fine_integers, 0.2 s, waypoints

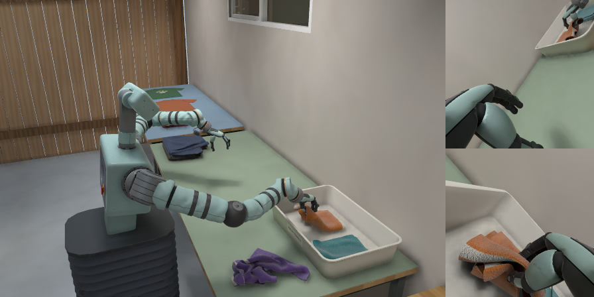R 736 -222 76, 21 -1 -98, 98 -2 21, 9, tips 12 32 104, 17 53 105, 4 54 104. L 529 270 221, 14 -5 -99, -93 34 -14, 59, tips 13 -3 105, 18 -75 106, 4 -75 105. Base. Camera -80 -1346 939, 33 86 -38, 93 -37 -3
73599,-22230,7627,21336,20845,2163,858,1221,3231,10391,1655,5317,10463,352,5382,10429,52901,26999,22140,-17512,25021,-1821,5941,1253,-340,10469,1763,-7546,10558,354,-7535,10546,0,0,0

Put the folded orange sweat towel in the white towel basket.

72620,-22218,6365,21671,21157,1696,0,1631,5928,8922,1665,3488,9718,391,4484,10077,52904,27018,22136,-17515,25023,-1838,5990,1259,-343,10473,1691,-7544,10501,358,-7542,10542,8,-5,0
